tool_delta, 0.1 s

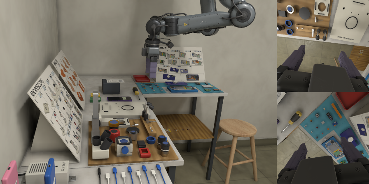R 120 253 1700, 0 100 0, 31 0 95, 94. L 69 261 1111, 0 100 -1, -12 1 99, 94. Base. Camera 515, 2 31 95, 100 -5 0

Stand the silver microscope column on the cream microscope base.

R500500500 L529486511504504502500 B500500500
